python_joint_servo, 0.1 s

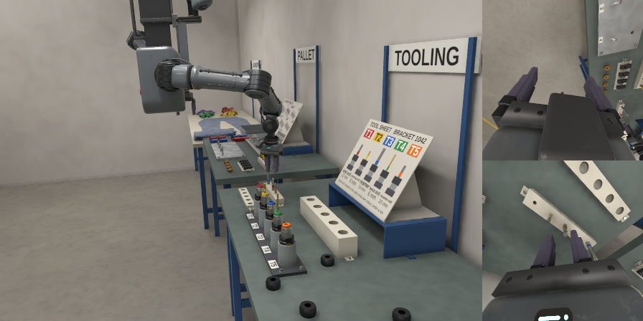R joints 84 23 -112 92 -66 -6 110, 460 -114 956, 0 0 -100, -75 66 0, 32. L joints 45 142 -75 131 -56 16 154, 100 581 1165, 0 0 -100, 91 -41 0, 94. Torso joints 567. Base. Camera 59 -1796 1446, 15 96 -25, 98 -16 -5
right.servo_j([1.462, 0.400, -1.961, 1.607, -1.144, -0.111, 1.922])
right.gripper.move(0.032)
left.servo_j([0.782, 2.487, -1.306, 2.280, -0.969, 0.275, 2.682])
left.gripper.move(0.094)
torso.move(0.567)
base.move(0.000, 0.000, 0.000)

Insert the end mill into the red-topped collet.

right.servo_j([1.464, 0.354, -1.993, 1.564, -1.111, -0.097, 1.929])
left.servo_j([0.781, 2.497, -1.292, 2.282, -0.976, 0.290, 2.682])
torso.move(0.562)
